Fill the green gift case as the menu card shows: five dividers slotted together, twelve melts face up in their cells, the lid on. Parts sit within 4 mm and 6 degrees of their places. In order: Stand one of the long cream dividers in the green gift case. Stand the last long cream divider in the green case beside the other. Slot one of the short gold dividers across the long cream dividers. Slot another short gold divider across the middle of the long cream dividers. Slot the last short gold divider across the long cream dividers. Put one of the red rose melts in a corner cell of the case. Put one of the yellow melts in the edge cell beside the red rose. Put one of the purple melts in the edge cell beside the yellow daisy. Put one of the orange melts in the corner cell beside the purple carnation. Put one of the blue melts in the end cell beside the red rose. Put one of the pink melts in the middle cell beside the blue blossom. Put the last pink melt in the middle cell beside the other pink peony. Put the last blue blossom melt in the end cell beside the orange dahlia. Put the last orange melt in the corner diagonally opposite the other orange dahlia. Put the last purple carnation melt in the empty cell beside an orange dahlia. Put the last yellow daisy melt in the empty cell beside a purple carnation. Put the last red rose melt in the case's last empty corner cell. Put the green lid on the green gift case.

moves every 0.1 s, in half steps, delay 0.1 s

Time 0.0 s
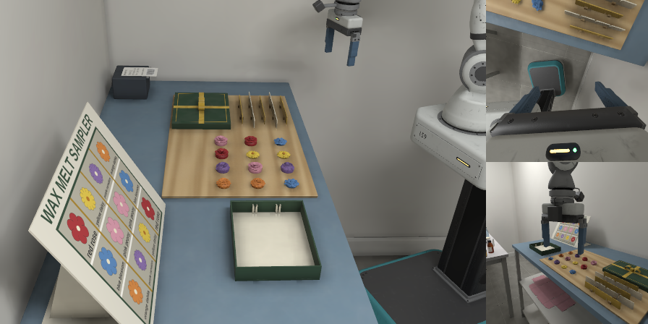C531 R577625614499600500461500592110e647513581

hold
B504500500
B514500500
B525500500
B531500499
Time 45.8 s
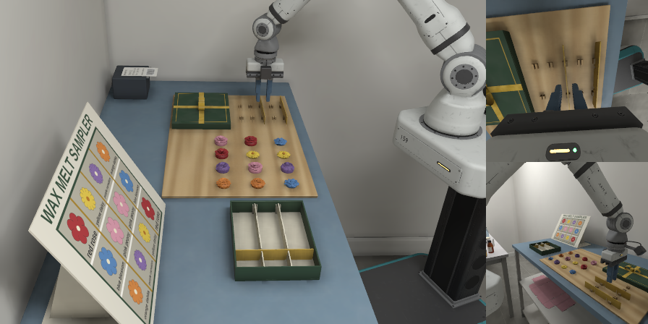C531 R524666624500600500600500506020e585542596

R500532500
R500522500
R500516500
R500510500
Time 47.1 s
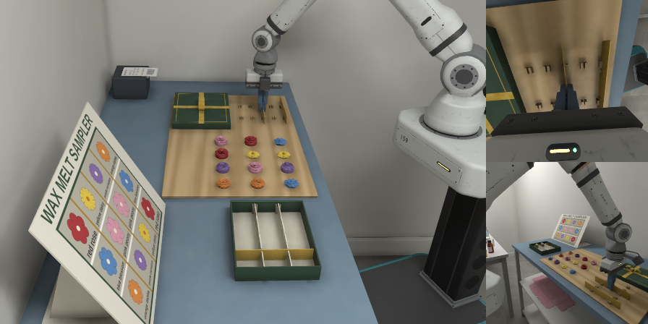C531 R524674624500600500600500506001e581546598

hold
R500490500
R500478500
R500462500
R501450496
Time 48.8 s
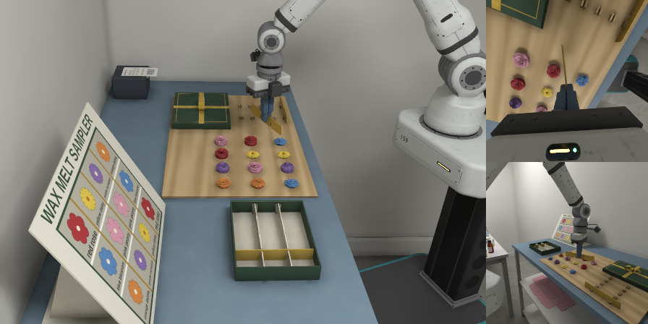C531 R524657570500600500586500550001e589532570

R498500391500470500500
R499500392498470499500
R498498394497470500500
R498498394499470502500
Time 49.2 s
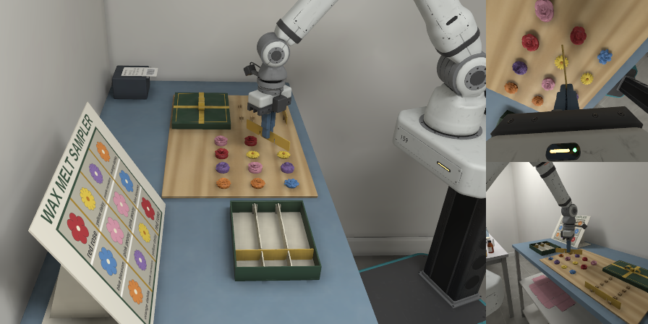C531 R524657547500600501573499569001e589533558

R499500392500470500500
R498500391498470499500
R497500392498468499500
R498500394499468502500
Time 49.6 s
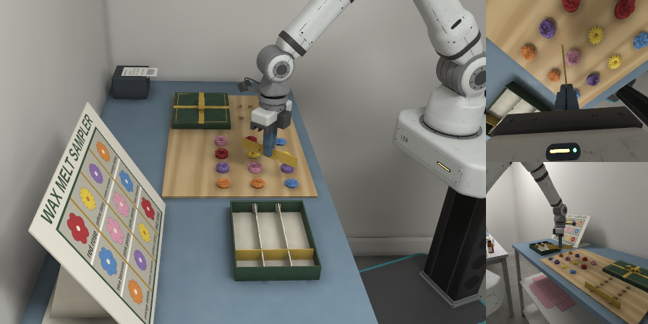C531 R523657523500600500555499583001e589535547

R499500392499470502500
R499498392498470499500
R498500394498470499500
R497500392500470500500
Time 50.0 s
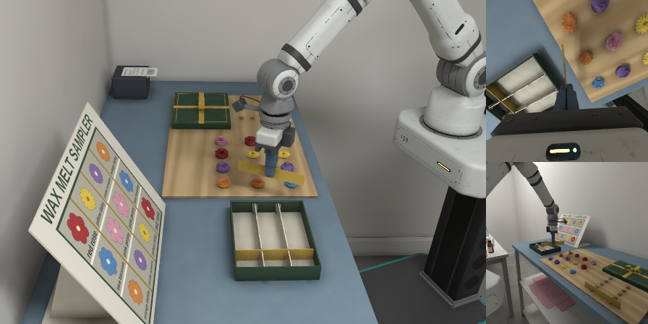C531 R523657500500600500534500594001e588539535

R498502391500470500500
R498504394497470500500
R499504408497470500500
R499504426500470500500
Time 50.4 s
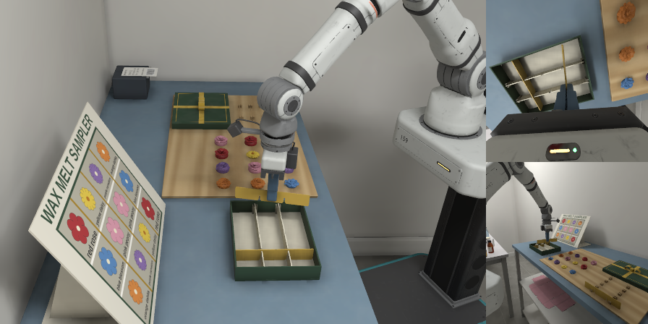C531 R523658476500600500512500599001e587547523

R500506448500476500500
R498508465499482502500
R500508479497488500500
R501506490
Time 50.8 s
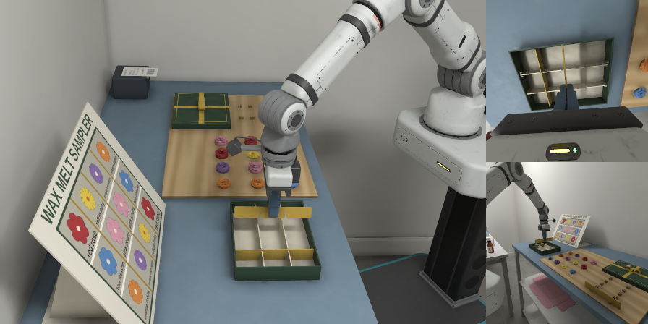C531 R523659466500600500496500600001e586552516

R501504496500498500500
R501502498500498500500
hold
hold
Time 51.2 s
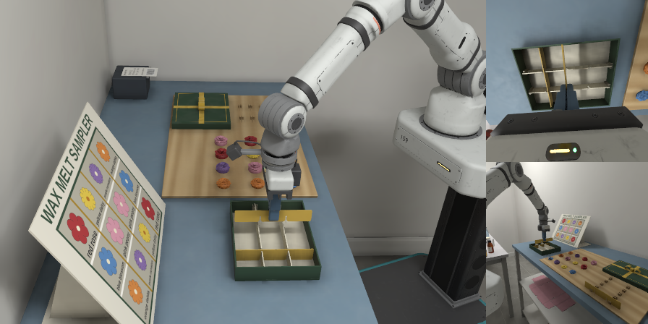C531 R524660465500600500493500600001e586554515

hold
R500510500
R502520501
R502528501500498500500
R502530501
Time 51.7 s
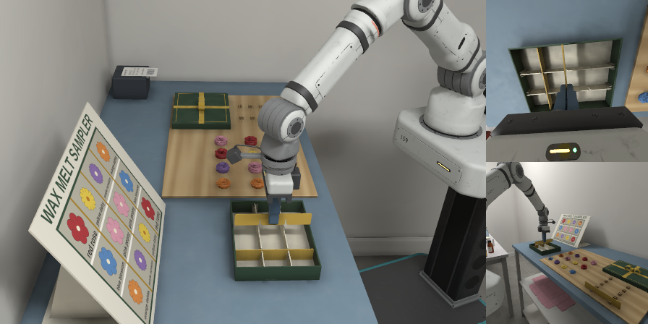C531 R524663465500600500493500600001e586555515

R500528500
R500526500
R500524500
R500520500
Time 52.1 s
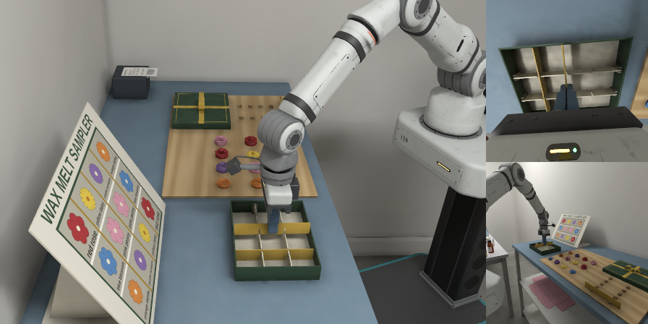C531 R524669465500600500493500600001e584558514

R500516500
R500516500
R502514501
R500514500
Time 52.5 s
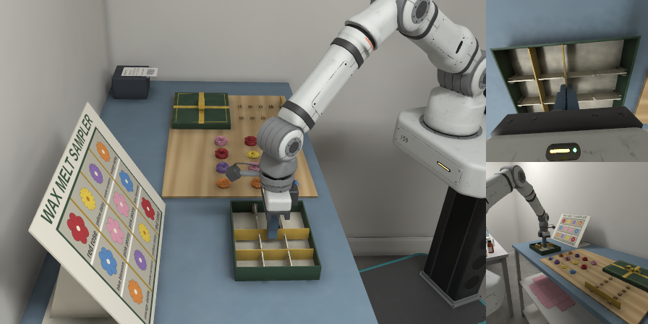C531 R524673465500600500493500600001e583560513

R500510500
R500504500
R500502500
R500502500
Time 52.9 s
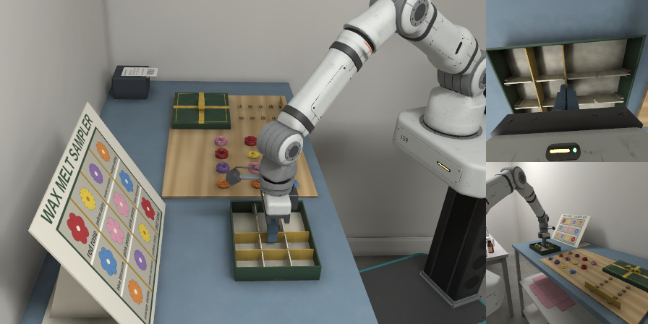C531 R524675465500600500493500600001e582561513

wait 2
R500502500501500498519
hold
R500502500500500500500
hold
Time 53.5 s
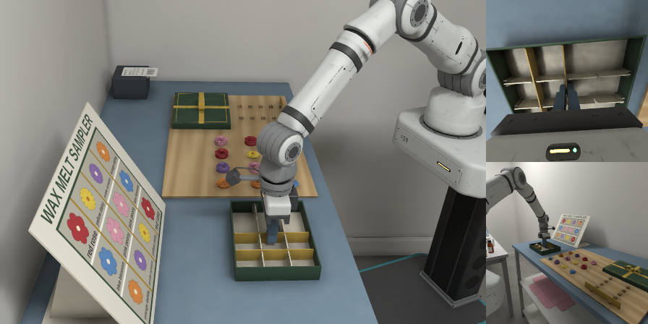C531 R524675465500600500493500600008e582561512

R502498501
hold
R500494500
R500484500
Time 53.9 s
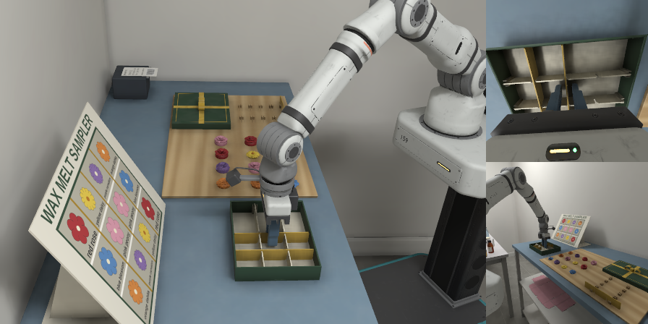C531 R524675465500600500493500600020e582561512

R500468500
R502454501
R504446514
R506442536
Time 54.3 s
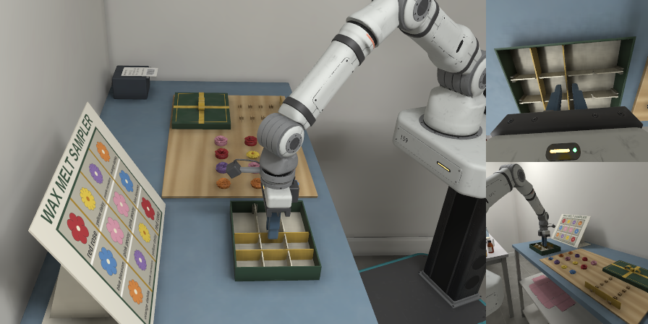C531 R524669465500600500493500600020e584558514

R507448566500508500500
R510464590500520500500
R513482603500528500500
R513494608501530498500
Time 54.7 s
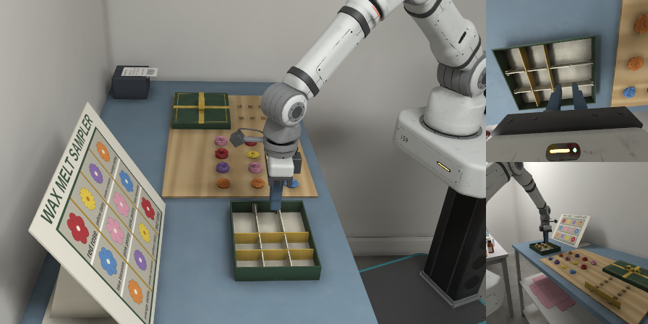C531 R525659478500600500500500600020e588546523

R513498608501530498500
R513498608500530500500
R515498609502530501500
R515498609503530500500
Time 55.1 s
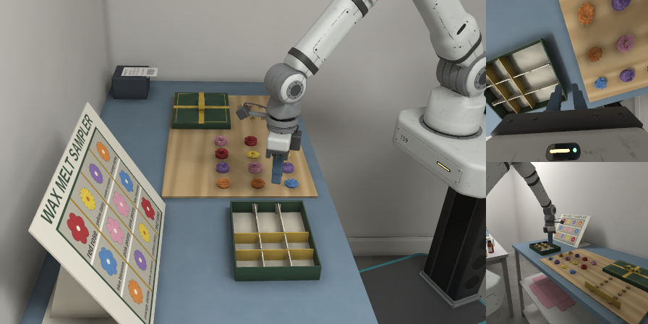C531 R527658502500600499522501598020e590538535

R513500608501530498500
R513500608500530500500
R513498608500530500500
R515498607501530498500
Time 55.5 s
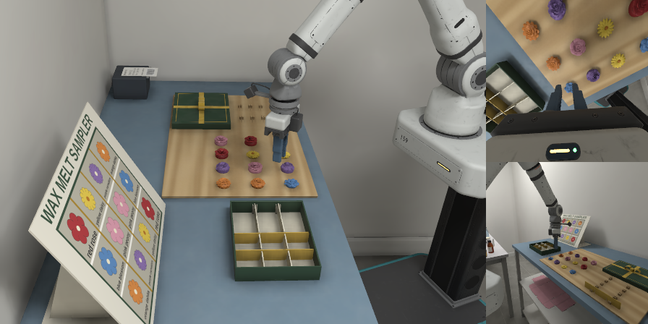C531 R530658525500600500543500590020e592532547

R513500608503530500500
R513500608502530501500
R513500608500530500500
R513498608501530498500
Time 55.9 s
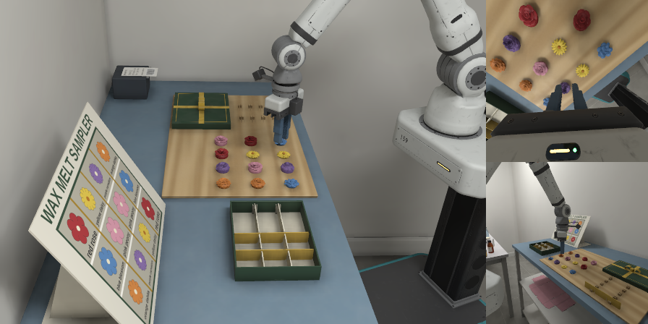C531 R533658549500600500563500578020e594529558

R512498607503530500500
R513500605502530501500
R513500608500530500500
R512500610501530498500
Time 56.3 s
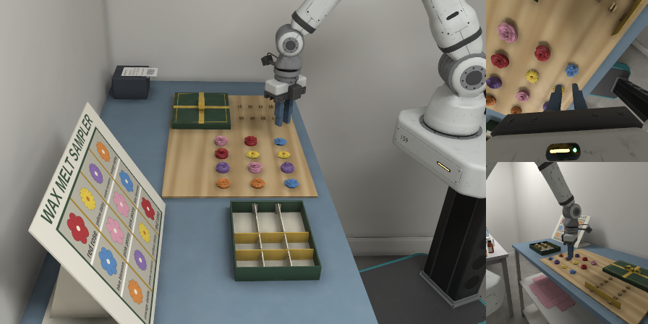C531 R535658572500600500579500562020e596527569

R513500608503530500500
R512500607502530501500
R512498607500530500500
R513500608501530498500
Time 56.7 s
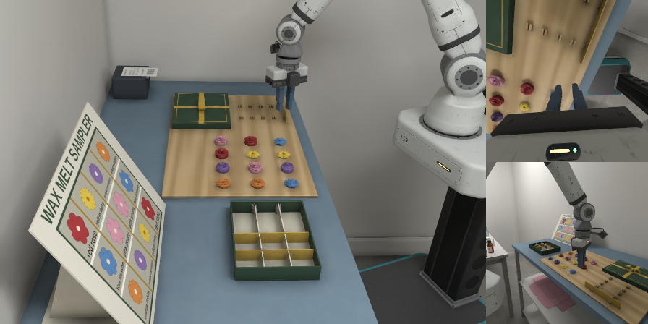C531 R538658596500600500591500542020e597528581

R513500600503530500500
R510498584502530501500
R505498565500528500500
R505500546501522498500
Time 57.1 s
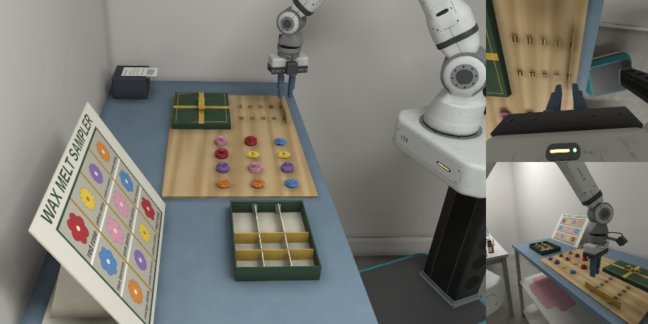C531 R540657617499600500598501521020e598530591

R502500528503514500500
R503500515502508501500
R502500510500504500500
R500500506
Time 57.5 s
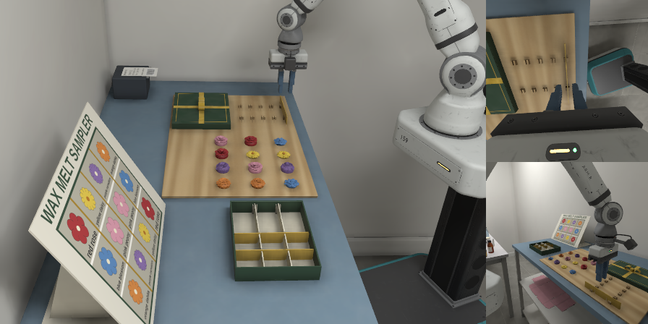C531 R541657625500600500600500509020e598531594

R500500503500502500500
hold
hold
hold
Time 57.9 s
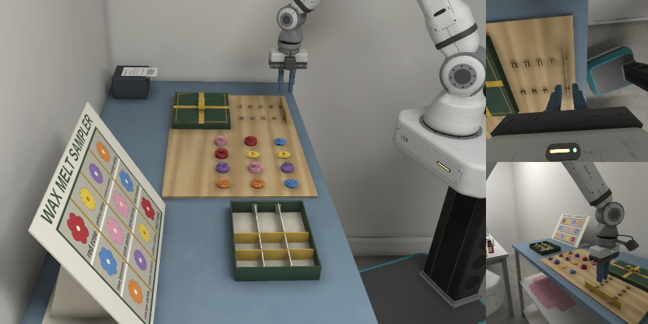C531 R541658626500600500600500507020e598531595

R500510500500502500500
R500524500
R500538500500502500500
R500544500
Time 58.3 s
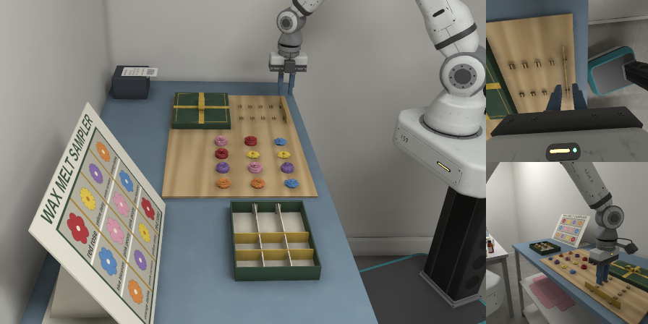C531 R541661626500600500600500506020e596532596

R500544500
R500540500
R500532500
R500524500
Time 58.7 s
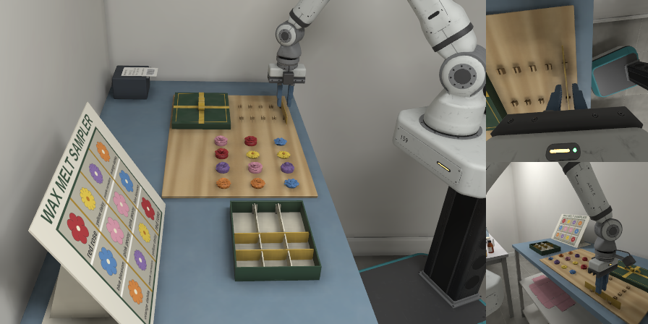C531 R541670626500600500600500506020e591537598

R500516500
R500510500
R500504500
R500502500
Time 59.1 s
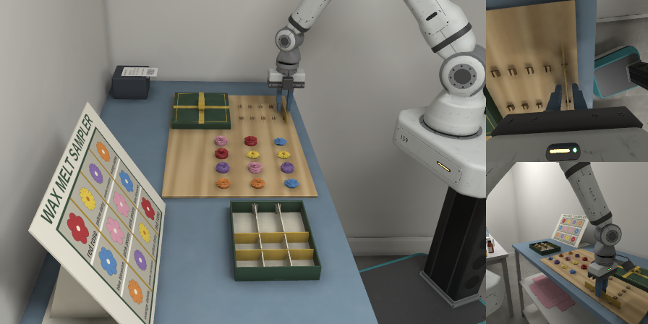C531 R541673626500600500600500506020e589539599

R500500500500500500480
hold
hold
hold
R500500500
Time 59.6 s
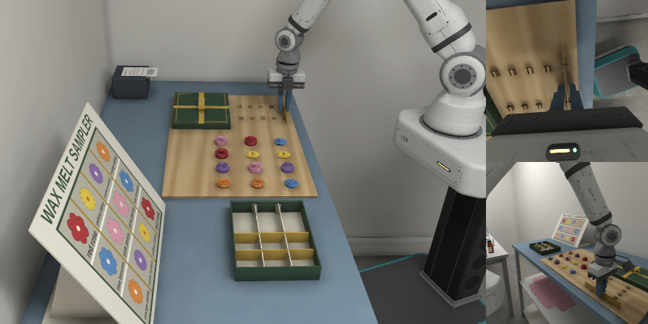C531 R541674626500600500600500506007e589539600

hold
hold
hold
R500490500
R500478500
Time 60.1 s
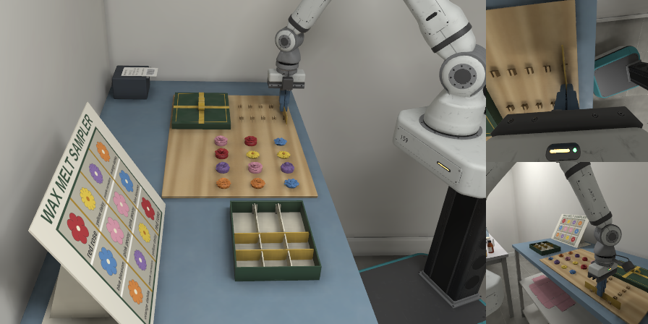C531 R541673626500600500600500506001e589539600

R500462500
R501450496
R498444475
R493446450500498500500
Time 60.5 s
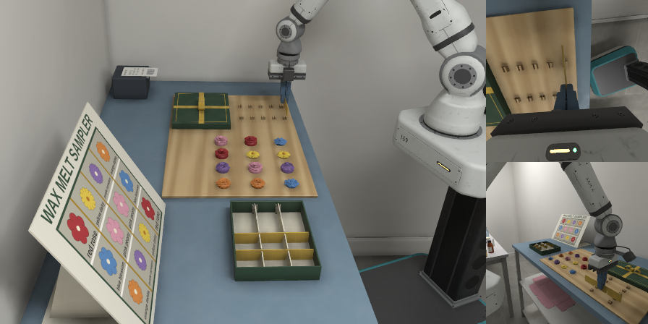C531 R541665625499600500600500506001e593535597

R488460422501486498500
R486476402498474499500
R485490393498468499500
R485498393500468500500
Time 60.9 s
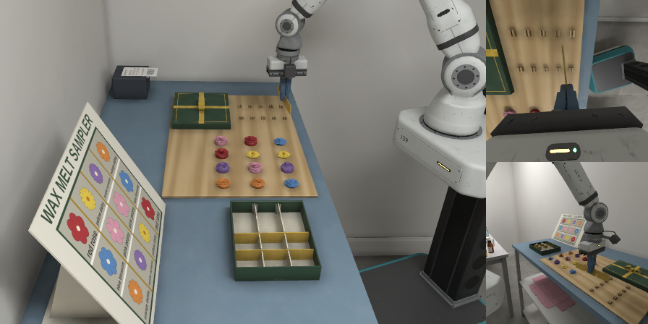C531 R538657607500600500598500519001e597529587

R485500393500466500500
R485500393498466499500
R487500392497468500500
R487500392497468500500
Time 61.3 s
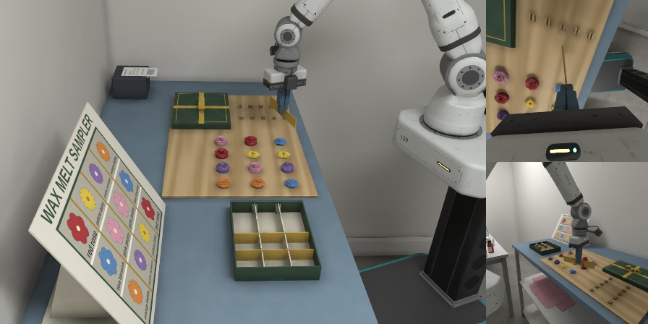C531 R535657583500600501591499542001e596528576

R485500393500466500500
R485500393500466500500
R485500393497468500500
R485500393497468500500
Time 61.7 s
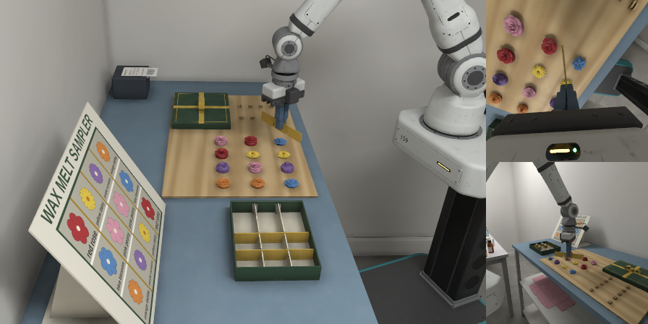C531 R533657560500600501577499564001e595528565

R485500393500466500500
R484500392500466500500
R484500392497468500500
R485500393497468500500
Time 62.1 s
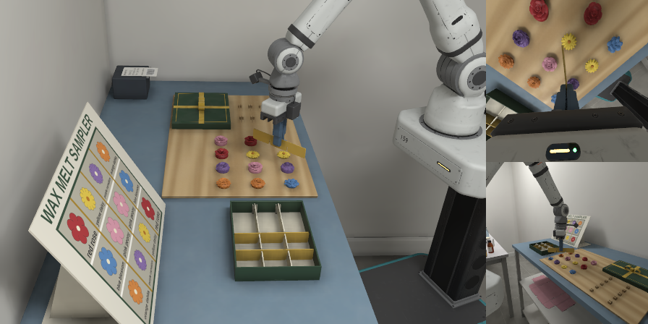C531 R530657536500600501559499581001e593531553

R485500393498466499500
R484498392500466500500
R484500392499468502500
R485500393497468500500
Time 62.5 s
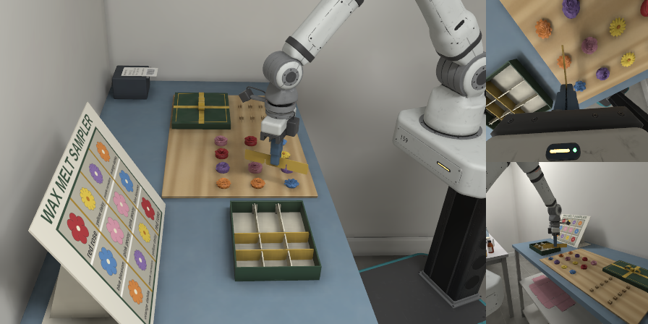C531 R527657513500600501537499593001e590535542

R485502393498468499500
R486502396500468500500
R488504409499466502500
R491506424497468500500
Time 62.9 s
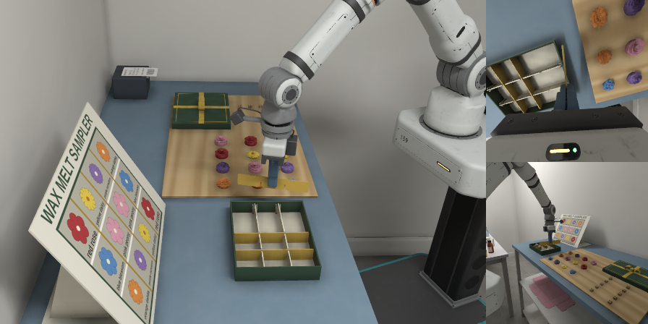C531 R524658490500600501514499599001e588542530

R493506447498474499500
R494508464500480500500
R498508480500488500500
R498506490499494502500
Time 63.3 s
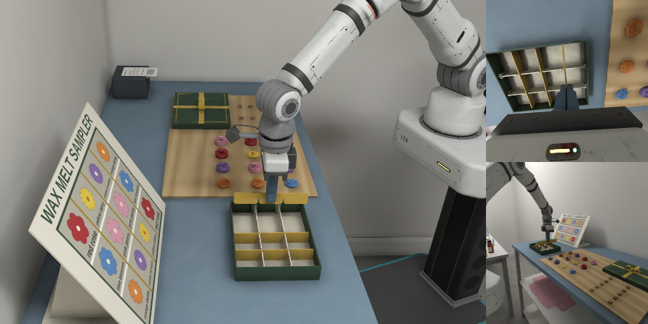C531 R523659479500600501495499600001e586548523

R498504496
R500502500500498500500
hold
R500500500
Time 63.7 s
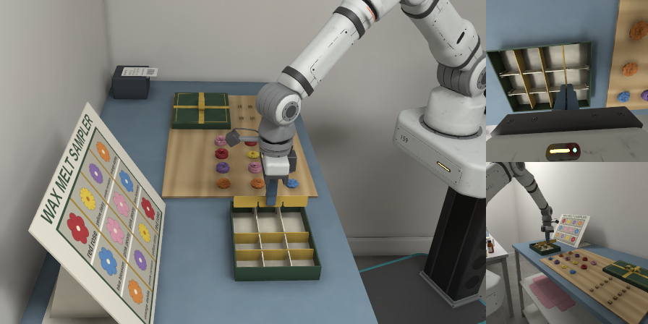C531 R523660478500600500493500600001e586549522

hold
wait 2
R500510503
R500520503
R499528502
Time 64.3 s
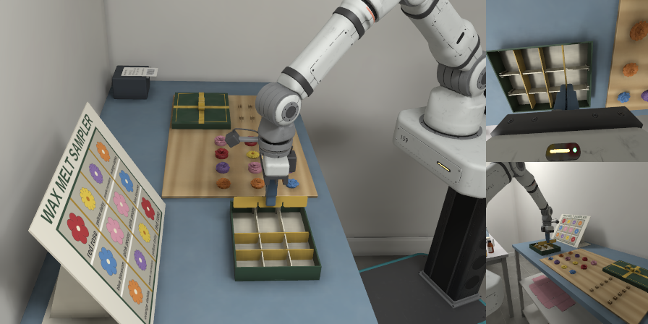C531 R523661478500600500493500600001e586549522

R500530500
R500528500
R502526501
R500522500
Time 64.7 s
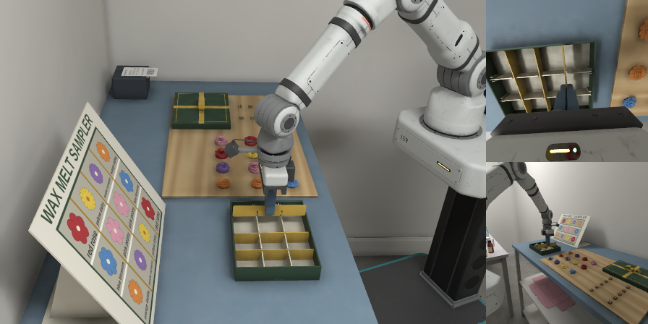C531 R523667479500600500493500600001e584552521

R500520500
R500518500
R500516500
R500512500
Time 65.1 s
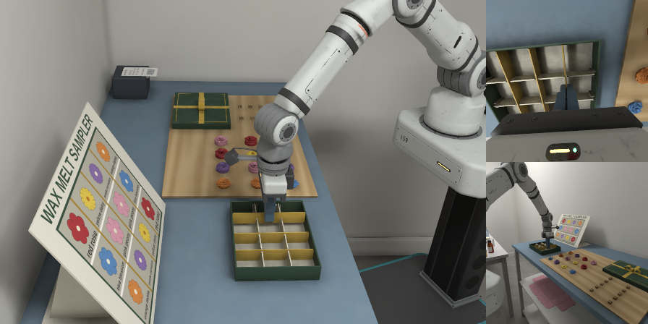C531 R523672479500600500493500600001e582554520

R500510500
R500508500
R500506500
R500504500
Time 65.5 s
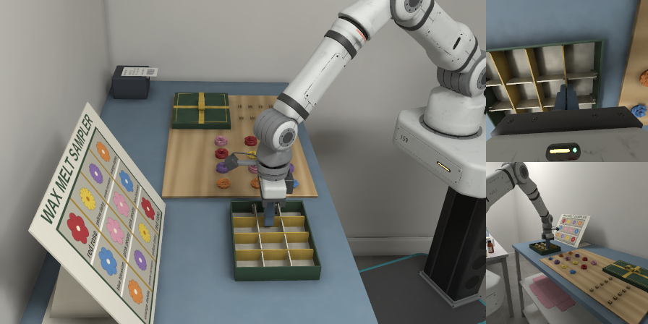C531 R522674479500600500493500600001e581556519

hold
R500504500498500499500
hold
hold
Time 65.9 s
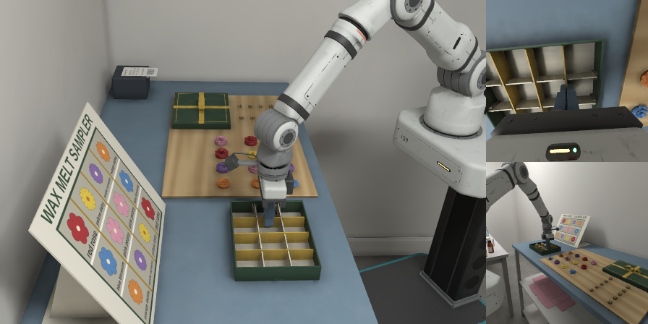C531 R522675479500600500493500600001e581556519

hold
R500500500500500500500
hold
hold
hold
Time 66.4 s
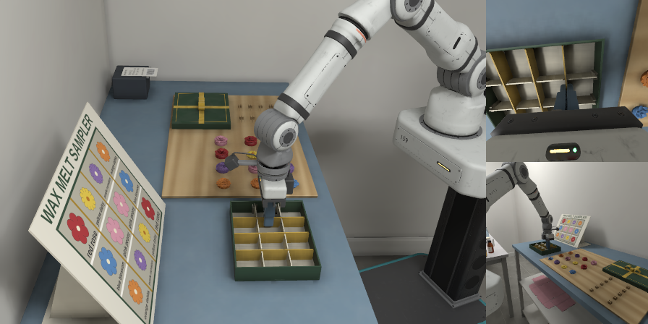C531 R522675479500600500493500600001e581556519

R500500500500500500519
hold
hold
hold
hold
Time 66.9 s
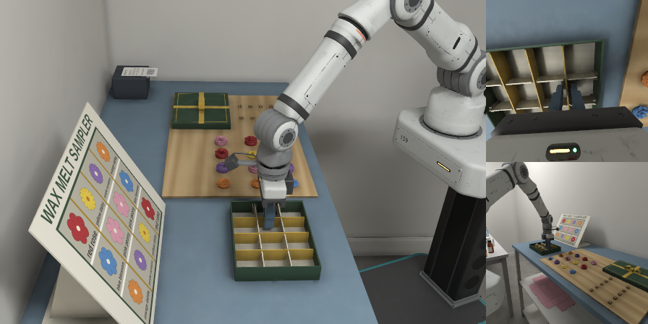C531 R522675479500600500493500600020e581556519

R500492500
R502484501
R498470509
R495460519501500498528
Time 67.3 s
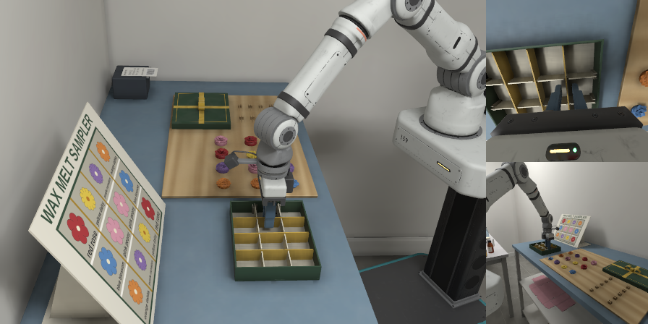C531 R522673479500600500493500600020e582555520

R488460539501492498500
R480466561500480500500
R473476582500474500500
R471486593500474500500
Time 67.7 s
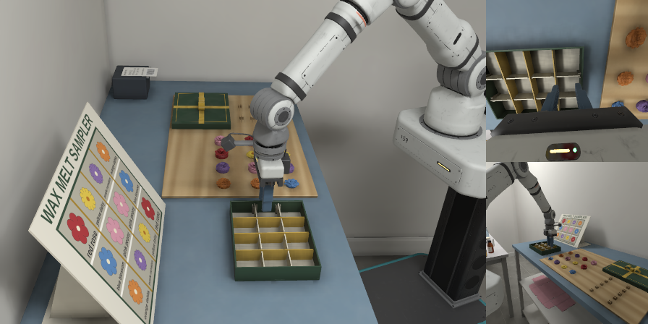C531 R520665487500600500486500599036e583550526

R467496598500474500500
R467498601500472500500
R467498601500472500500
R467500601500474500500
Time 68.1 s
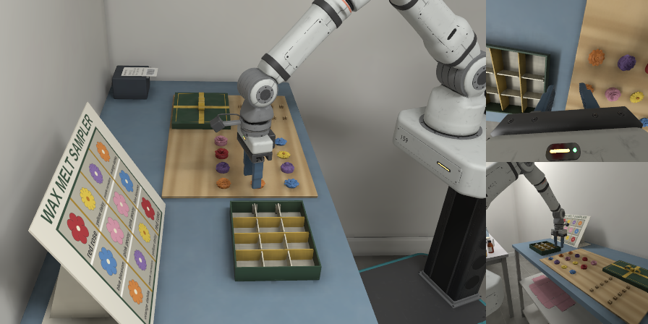C531 R512663507500600500467500594048e580547537

R466502599501474498500
R466502599501472498500
R469502599500472500500
R469502599500474500500
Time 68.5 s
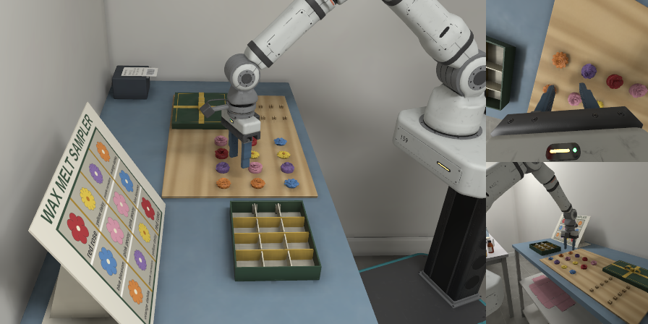C531 R505664529501600500448501585048e576547548

R471504588502474501500
R473506572502474501500
R483508551500478500500
R489510535500484500500
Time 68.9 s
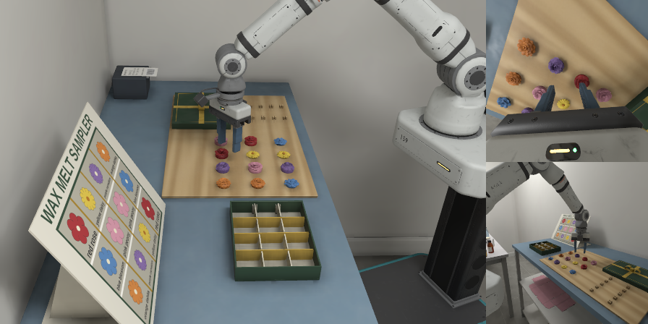C531 R498665548500600500432500573048e572549557

R493508520502490501500
R497506510502494501500
R499504504500496500500
R499504502
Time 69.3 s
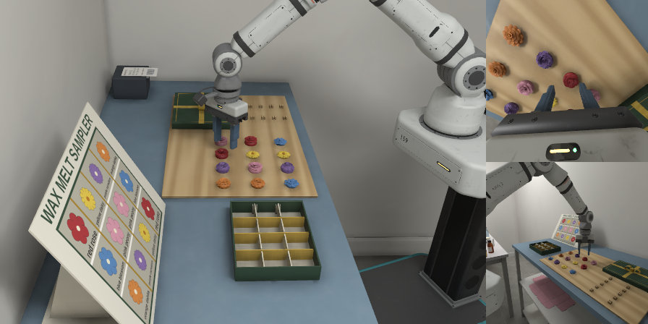C531 R496666553500600500426500567048e570551560

hold
hold
hold
R495508503
